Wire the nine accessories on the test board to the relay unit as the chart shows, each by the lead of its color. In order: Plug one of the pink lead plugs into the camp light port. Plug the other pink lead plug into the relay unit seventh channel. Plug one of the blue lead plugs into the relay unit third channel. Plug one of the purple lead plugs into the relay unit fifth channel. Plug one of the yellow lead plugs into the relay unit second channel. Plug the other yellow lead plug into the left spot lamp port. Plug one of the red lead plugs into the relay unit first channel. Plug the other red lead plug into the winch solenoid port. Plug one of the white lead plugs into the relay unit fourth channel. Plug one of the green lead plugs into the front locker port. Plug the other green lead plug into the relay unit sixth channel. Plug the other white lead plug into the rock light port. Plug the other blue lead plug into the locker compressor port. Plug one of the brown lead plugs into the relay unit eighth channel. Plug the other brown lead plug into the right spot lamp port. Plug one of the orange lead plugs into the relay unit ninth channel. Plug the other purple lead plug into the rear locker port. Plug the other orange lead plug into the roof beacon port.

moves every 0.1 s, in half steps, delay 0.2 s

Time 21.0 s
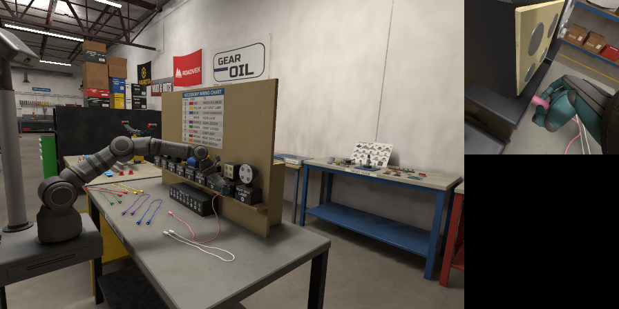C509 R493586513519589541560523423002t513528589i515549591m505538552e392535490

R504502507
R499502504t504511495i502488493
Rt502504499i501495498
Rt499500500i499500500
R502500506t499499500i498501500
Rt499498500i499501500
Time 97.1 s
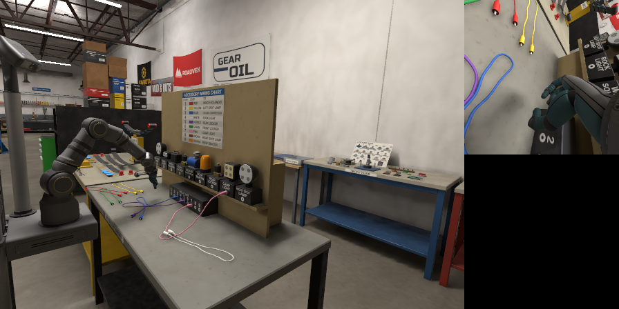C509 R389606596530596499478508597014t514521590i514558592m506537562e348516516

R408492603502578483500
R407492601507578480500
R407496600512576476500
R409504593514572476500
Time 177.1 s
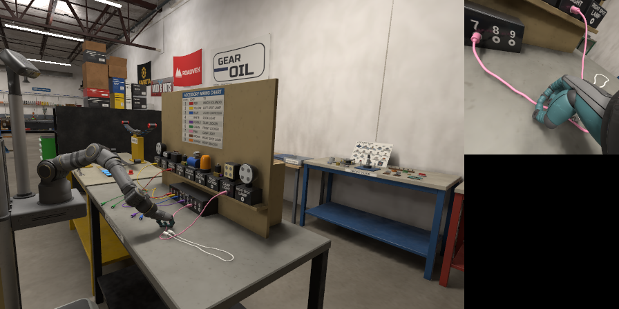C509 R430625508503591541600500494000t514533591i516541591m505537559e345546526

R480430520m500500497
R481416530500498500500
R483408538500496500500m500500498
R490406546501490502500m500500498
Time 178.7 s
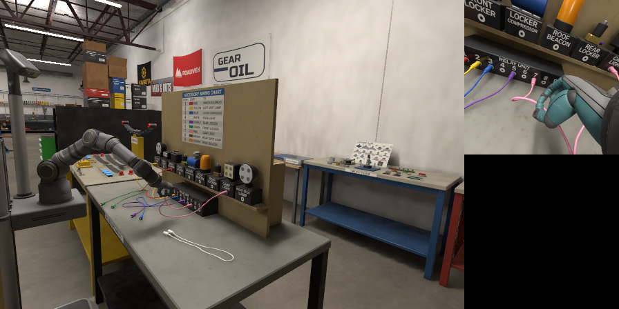C509 R421599536484592537592500540000t515534590i516540591m505538552e338531536

R484600517500476500500
R485596514500480500500
R488586509500484500500t502513492i502489492
R491560506m500500501
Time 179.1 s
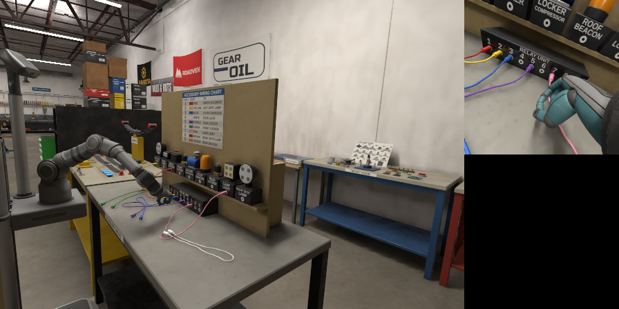C509 R417612540477591534583500555000t514534590i516541591m505538552e342538535

R495534503
hold
hold
hold
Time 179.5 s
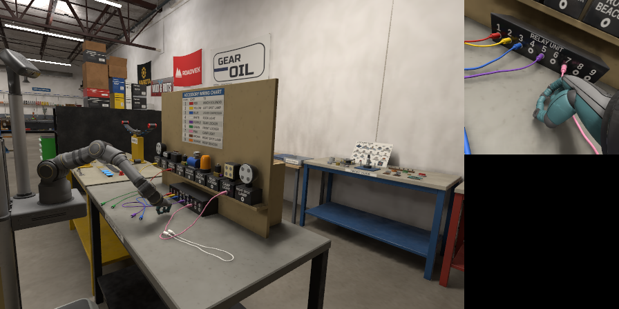C509 R416623541475591532579500561000t514534590i517541591m505538553e345543534

hold
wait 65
R503468495500502500500
R506440484500508500500t502508495i501495495m500499502
R515430455500520500500t500498499i499506499m500499506
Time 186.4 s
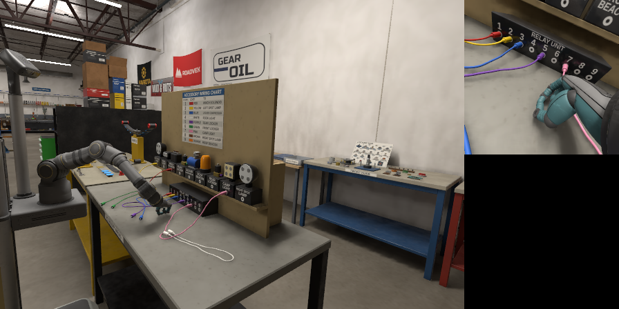C509 R416624541475591532579500561000t514534590i517541591m505538553e345544534

R523444423500534500500t500490502i498513501m500500506e489480482
R531466399500546500500t500489502i498513501m500498505e495494474
R535482385500552500500t500492501m500499504
R536492381500556500500
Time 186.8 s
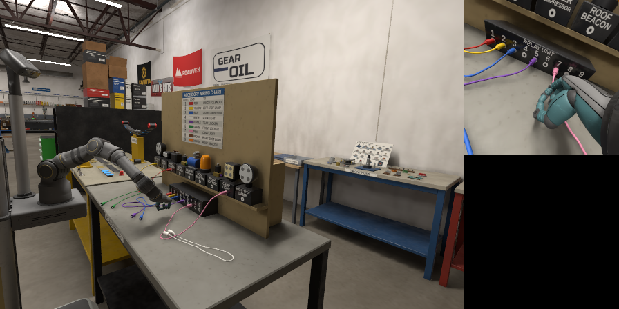C509 R417616537478591534584500555000t514532590i516546590m505537558e343540533

R538496378500556500500
R536496381499556498500m500501501
R535498385499552498500
R531498401499546498500
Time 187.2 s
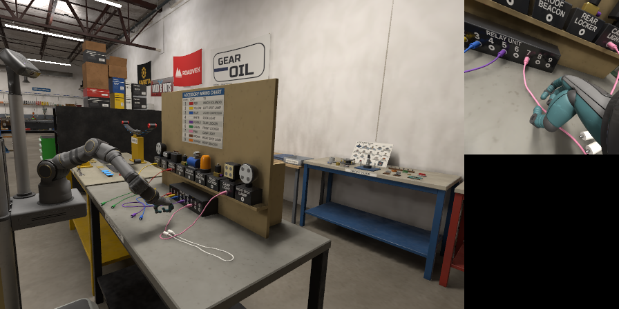C509 R423613520487591539595501530008t514525591i515555591m505536562e343541528

R526498419499538498500
R517498446500526500500
hold
hold
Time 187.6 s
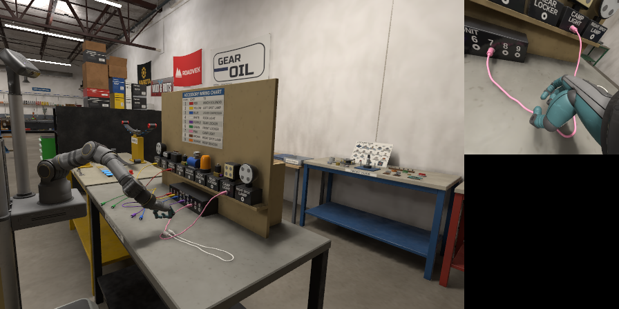C509 R429613504497591541600500506009t514524591i515555591m505537562e344544523

R501500498
hold
hold
R499516519
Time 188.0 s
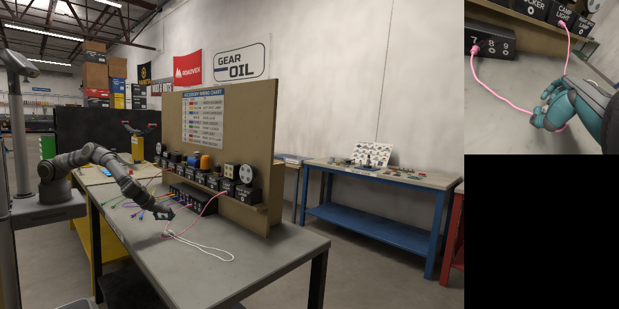C509 R430613500500591541600500499009t514524591i515555591m505537562e344545521

R498530538
R496542549
R496544549
R497542536
R498540525
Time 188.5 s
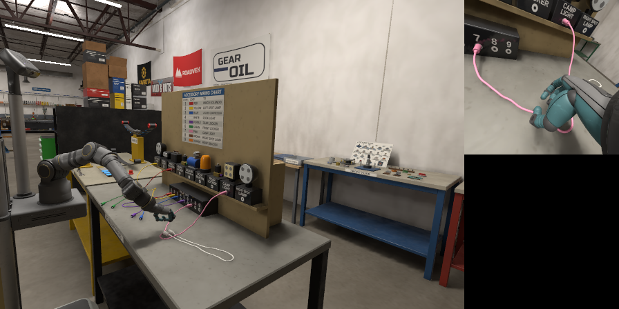C509 R430616504500591541600500500009t514524591i515555591m505537562e344545523

R500536515
R500532506e508518506
R499524502e505514505
hold
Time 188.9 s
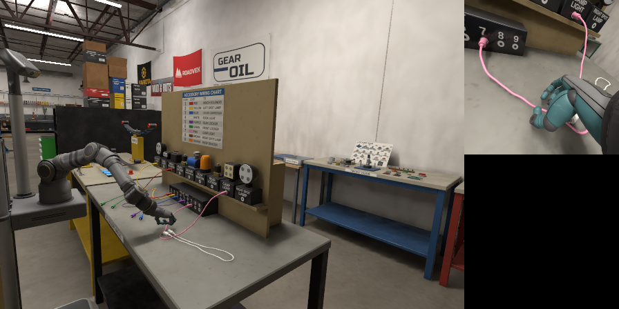C509 R429623508500591541600500499009t514524591i515555591m505537562e345545525

hold
hold
Rt500499500
hold
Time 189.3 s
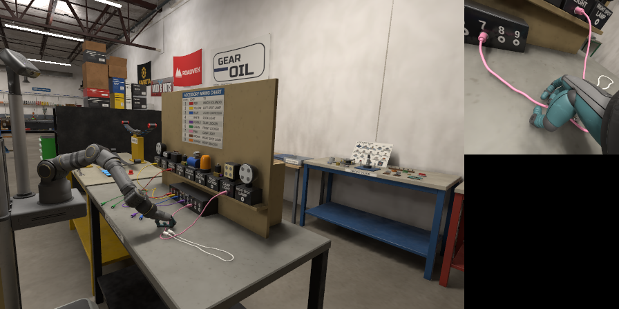C509 R429626508500591541600500499009t515525590i515555591m505537562e346547525

Rt500502500i500498500
Rt500504500i501496500
hold
Ri501496500
Ri500496500
Ri500496501
Rt499496501i500496501
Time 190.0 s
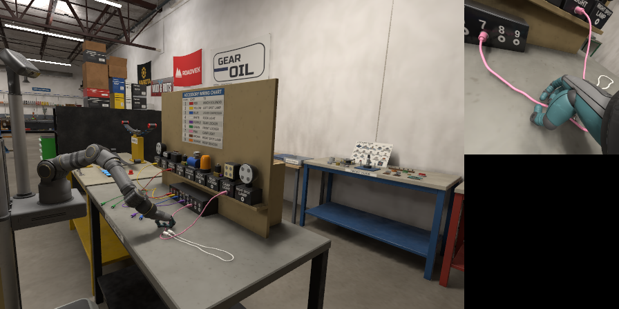C509 R429626508500591541600500499003t515528590i516551591m505537562e346547525

Ri500496500
Ri500495500
Rt499500500i500499500
R501500502t500507498i501495497m500500499
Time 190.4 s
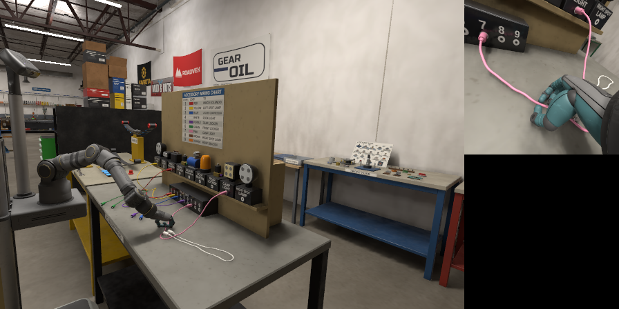C509 R429626508500591541600500499002t515526590i516546592m505537562e346547525

Rt501513494i502490493m500500497
Rt502517492i503487491
Rt501513494i502489493m500500497
Rt501508496i501493496m500500497
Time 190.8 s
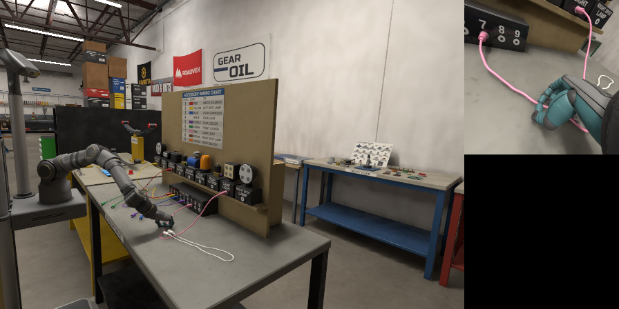C509 R429626509500591541600500499000t515530589i516543590m505537560e346547525

Rt501506497i501494497
Rm500500497
hold
Rt501507497m500500498
Rm500500498
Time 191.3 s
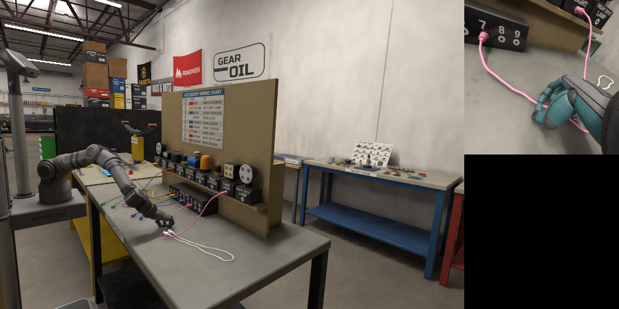C509 R429626509500591541600500499000t515530590i517543591m505537555e346547525

Rm500500498
hold
Rt501508496i501492496m500501498
Rt501509496i501492495
hold
Rt501510495i502491494
hold
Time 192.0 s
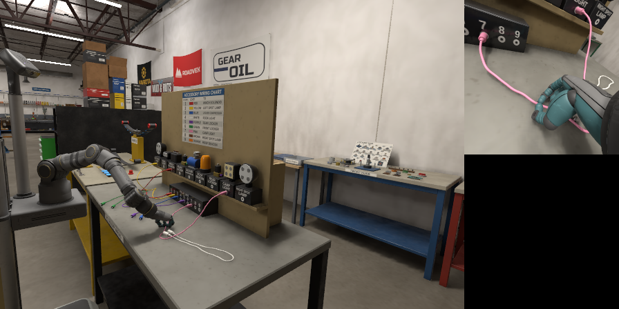C509 R429625509500591541600500499000t515530590i516543591m505538552e346547525

Rt501511495i502490494
Rt501511494
R500498500i502490493
R500494500t502513493i503488492
R500490500
R500486500t501512494i502489493
R501482502t501510495i502491494
R501482502
R501486502
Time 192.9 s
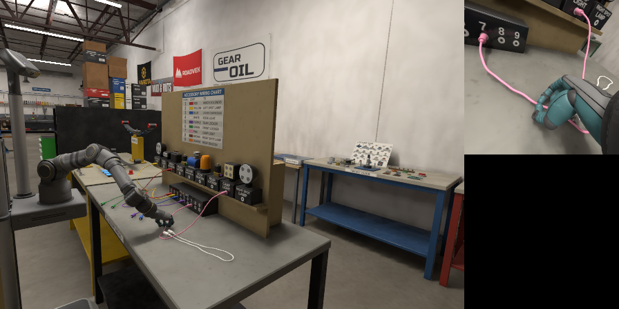C509 R429624508500591541600500499000t515531591i516542592m505538552e345547526

hold
hold
hold
R500498500
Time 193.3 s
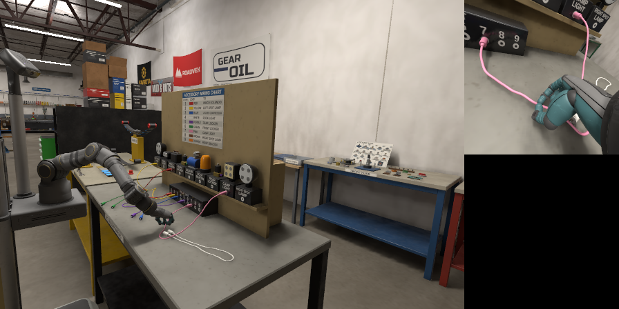C509 R429622509500591541600500500000t515531591i516543592m505538552e345545526

hold
R499494502
R492472508
R486446516
R482424526
R484412533
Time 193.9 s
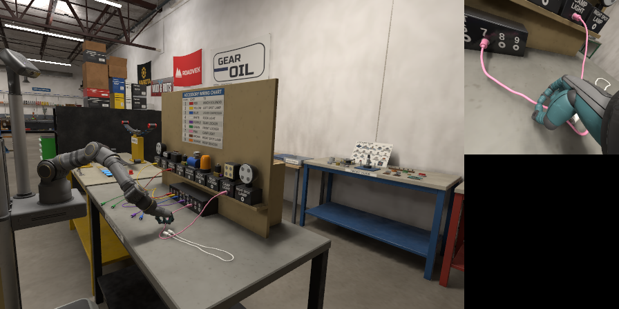C509 R429621509500591541600500499000t515531591i516543592m505538552e345545526

R487408543500496500500
R491410550500492500500
R491414560500484500500
R493422568500478500500
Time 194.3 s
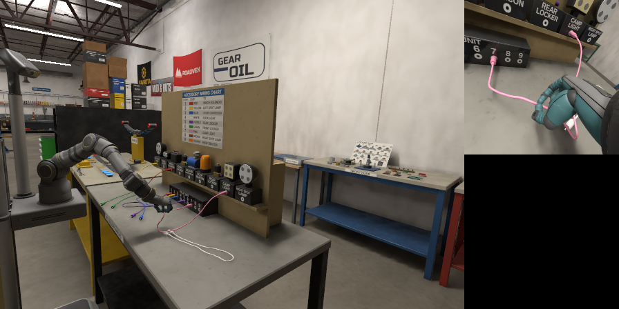C509 R426608514500591541600500500000t515531591i516543592m505538552e341535530

R489440573500468500500
R481460577500460500500
R472486574500454500500t502512493i503489492
R467510571501448502500t501511494i502490493
